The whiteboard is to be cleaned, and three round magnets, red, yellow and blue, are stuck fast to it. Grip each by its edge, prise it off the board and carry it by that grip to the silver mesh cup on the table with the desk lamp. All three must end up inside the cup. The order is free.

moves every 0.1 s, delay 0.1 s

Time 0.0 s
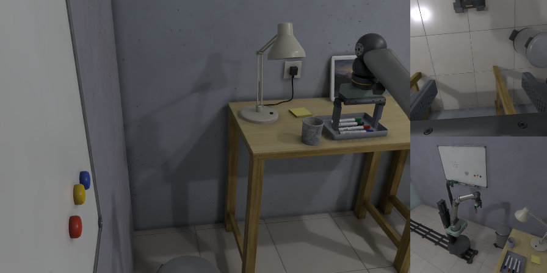C528 R608628504500600500401500485110e632611427

hold
R500498500
R500494500e500494500
R500490500e500488499
R500484500e500483499
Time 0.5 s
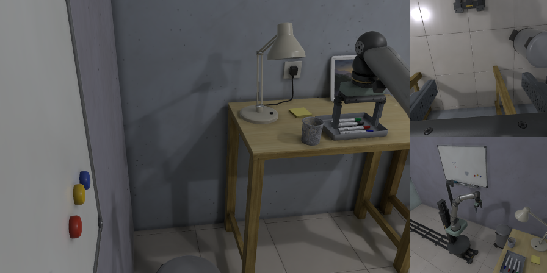C528 R608626504500600500401500485110e632609428

R500480500e500481501
R500475500e499480503
R500474500e499480503
R500477500e500479501
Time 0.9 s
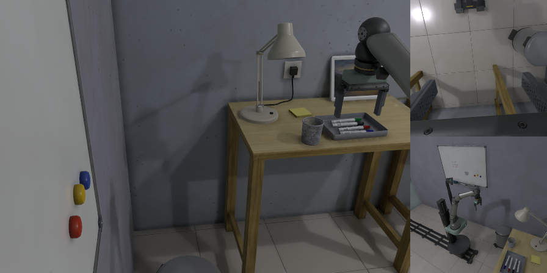C528 R608615504500600500401500485110e632600429

R500480500e500479499
R500480500e500479499
R500480500e500479500
R500479500e500480500
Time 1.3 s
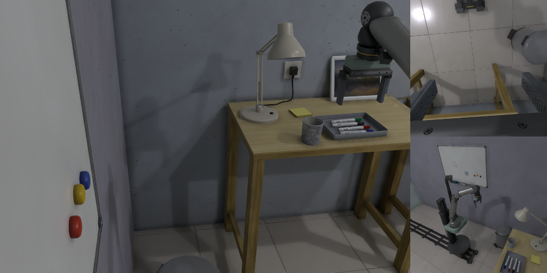C528 R608607504500600500401500485110e632593428

R500480500e500480500
R500481500e500480500
R500480500e500480500
R500481500e501480499
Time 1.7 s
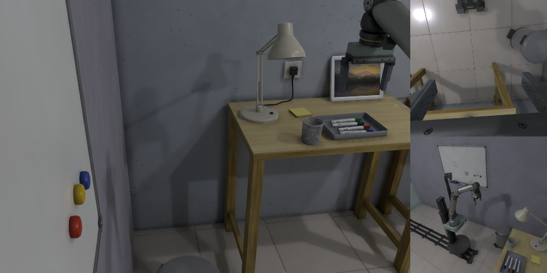C528 R608597504500600500401500485110e632582429

R500481500e501480499
R500479500e500480500
R500479500e500480500
R500481500e500480500
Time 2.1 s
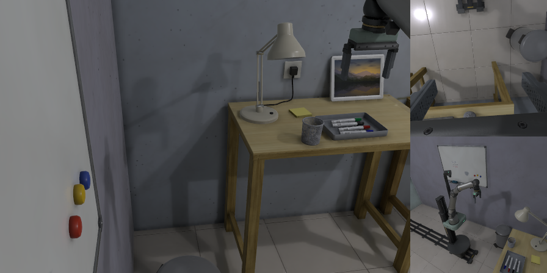C528 R608588504500600500401500485110e632573429

R500481500e500480499
R500480500e500479499
R500482500e501478498
R500487500e501479496
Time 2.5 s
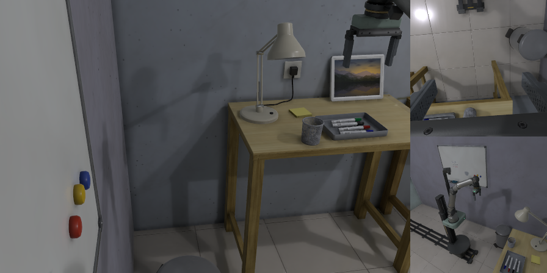C528 R608580504500600500401500485110e632564428

R500493500e501487497
hold
hold
hold
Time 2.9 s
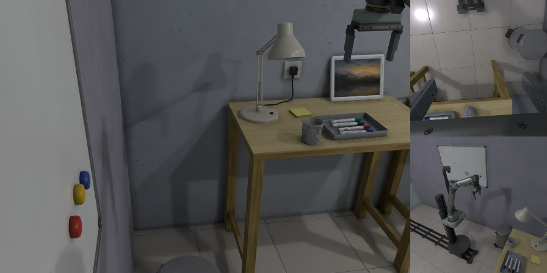C528 R608578504500600500401500485110e632561427

hold
hold
B501500502
B503500509
B506500521
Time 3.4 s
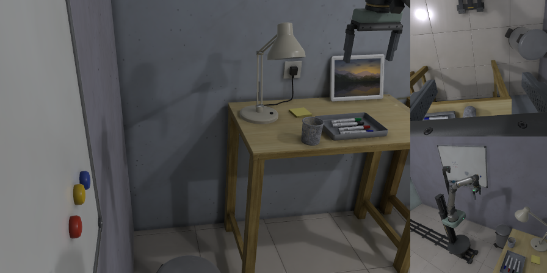C528 R608578504500600500401500485110e632561427

B509500534
B513500545
B516499555
B518498563
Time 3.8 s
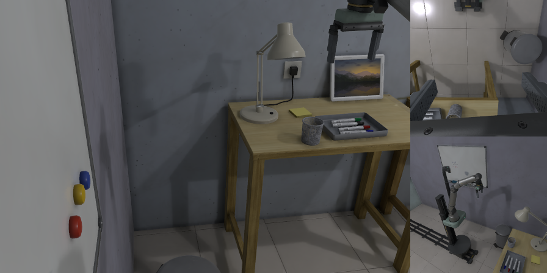C528 R594578504500600500404500474110e628561430

B520497569
B521496573
B522495576
B522493576
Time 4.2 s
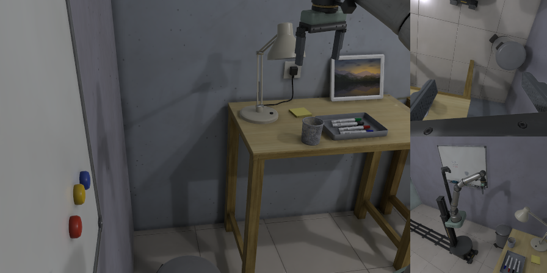C528 R571578500500600500411500454110e619561435

B521492574
B518492570
B516491564
B514492555
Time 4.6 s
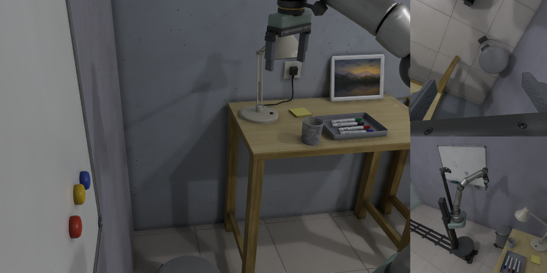C528 R549578492500600500424500435110e611561439

B511493545
B508494534
B505496523
B502498510
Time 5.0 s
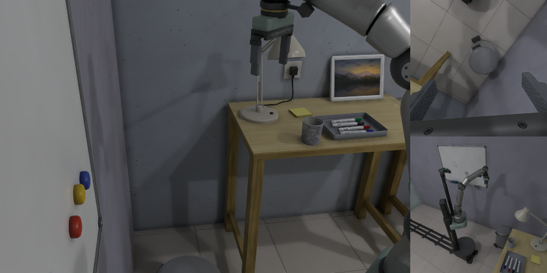C528 R539578485500600500433500426110e606561441

hold
hold
hold
hold
R494501497500499502500
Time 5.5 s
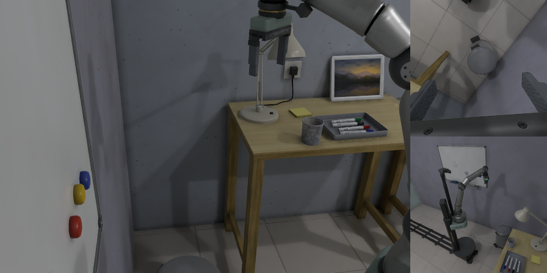C528 R539578485500600500433500425110e606561441

R487502493501498503460
R479504487501496506460
R470506481502494509460
R463508476503493511474
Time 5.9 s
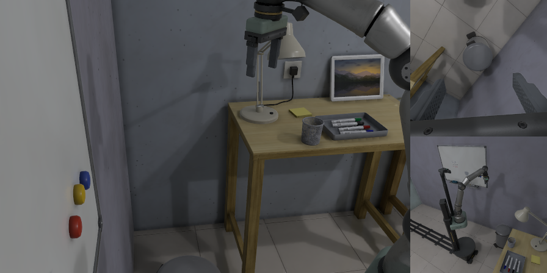C528 R532579481493600501437496422062e606561439

R457510472503492513500
R455510470503491514500
R455509468504491515500
R454510467504491515500
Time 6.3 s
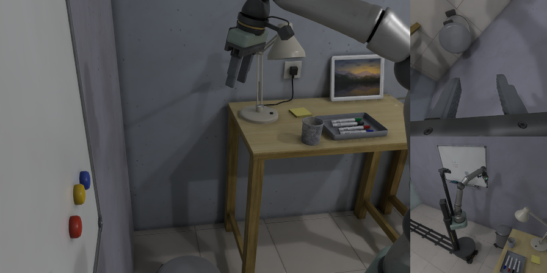C528 R513584468474597504448489415046e607560435

R455510466503491516500
R456510466503490516500
R457509466503490516500
R458508465503491517500
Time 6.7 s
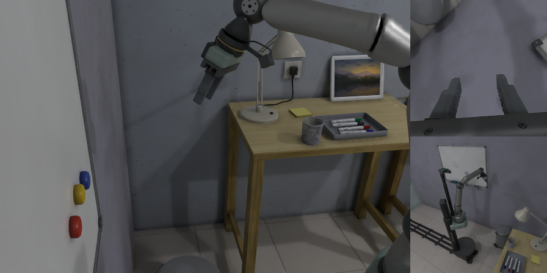C528 R494588453452588503464484408046e607560432

R460508464503491517500
R463508464503492517500
R465508465503492517500
R469507466503492517500
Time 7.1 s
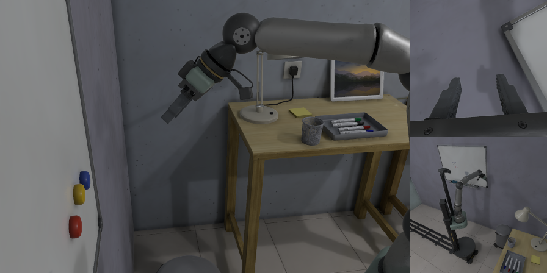C528 R479591440434575500479481404046e606560431

R473506466503493517500
R478506466504494518500
R483505466504494518500
R489503467504495518500
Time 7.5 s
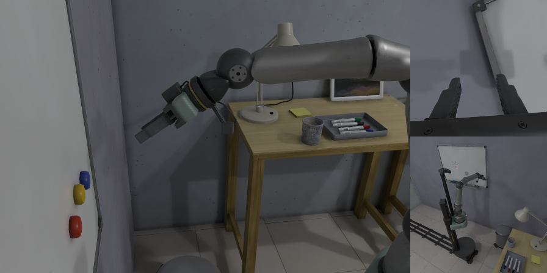C528 R467594425418556495494483402046e606560429

R493502469504496517500
R498501474503496514500
R501500481502497510500
R502500486502498508500
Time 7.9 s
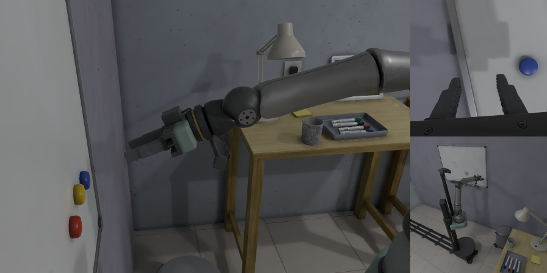C528 R464595411406534491505488401046e607559424

R503500485502498508500
R505500483502497510500
R510498477503497514500
R512498475504497515500
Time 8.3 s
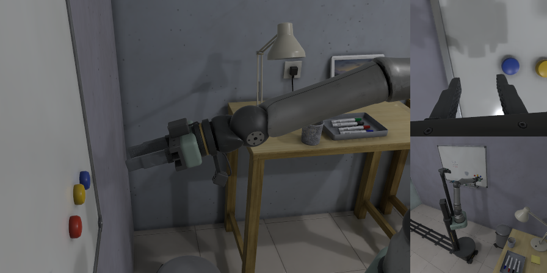C528 R466595403403520488510492401046e610559418

R512498477504498514500
R508498484502498511500
R503498487501498507500
R499499492501499504500
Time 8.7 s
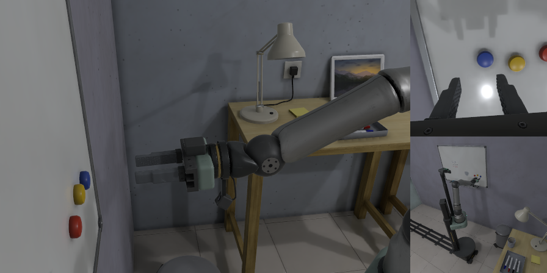C528 R470594395401502486514499401046e610559416

R499500496
hold
hold
hold
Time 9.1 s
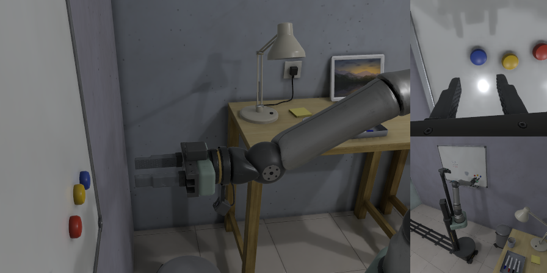C528 R470594393401500485515500401046e610559415

R494502499
R487503498
R478504497
R473504496
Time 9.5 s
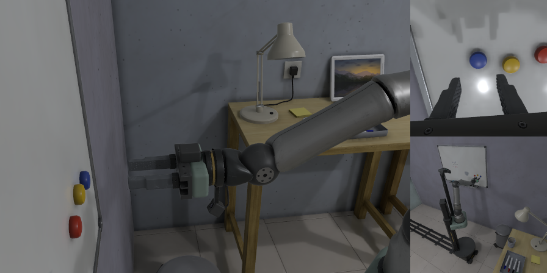C528 R466595392401500485515500401046e607560414

R469504495
R469503496
R474501496
R480500497
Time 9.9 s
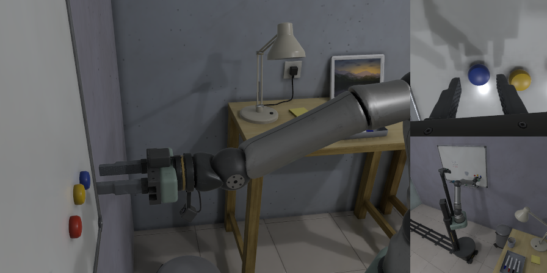C528 R451596390401500485515500401046e594565408

R486500498
R490500499
hold
hold
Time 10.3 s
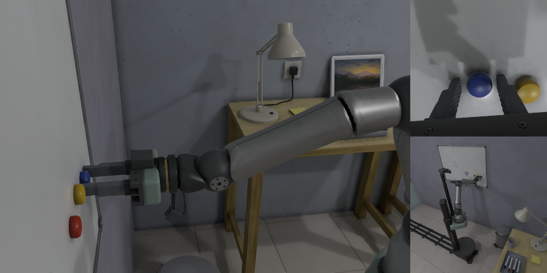C528 R447596390401500485515500401046e590567407

R499501500
R499501500500500500460
R499501500500500500460
R499501499500500500463
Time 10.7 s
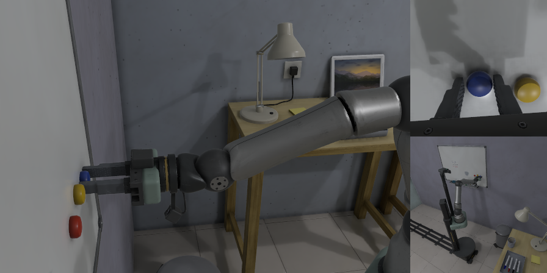C528 R447596389401500485515500401032e590567407

hold
R499500501
hold
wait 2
R500500500500497500500
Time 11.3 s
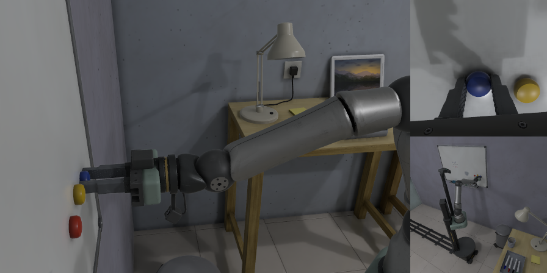C528 R447596389401500485515500401031e590567407

R500500500500495500500
R501500501500493500500
R502500501500492500500
R505499502500492500500
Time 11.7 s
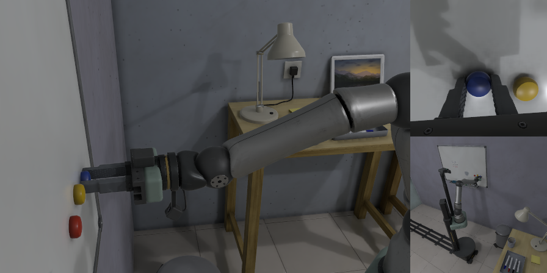C528 R447596389402500479521500402031e590567411

R509499501500493500500
R513500501500495500500
R514500502500497500500
R513499502
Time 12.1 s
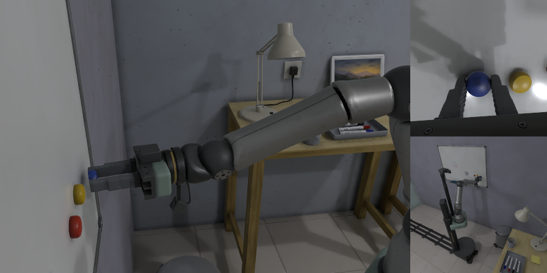C528 R451596390405500469531500405031e591565416

R510500501
hold
hold
hold
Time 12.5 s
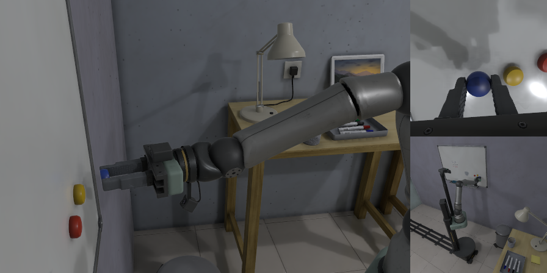C528 R455596391405500468532500405031e595564417

hold
R506501504
R511502510500501499500
R516504520499502498500
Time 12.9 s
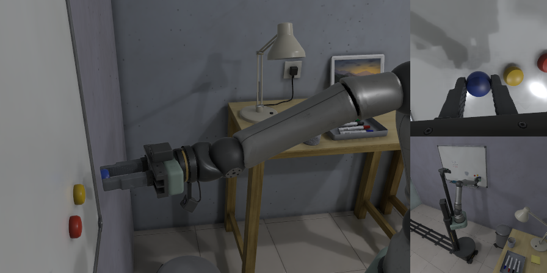C528 R456596391405500468532500405031e596563417

R517509529499504497500
R516514540499507496500
R514518547498508495500
R512520552498510494500
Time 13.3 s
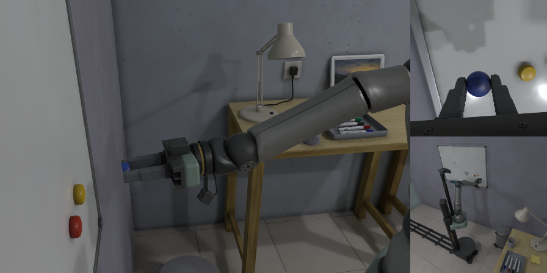C528 R463600404403503474526498403031e602561420

R511521553498511494500
R511521552498511494500
R511522553498511493500
R513521553497512493500
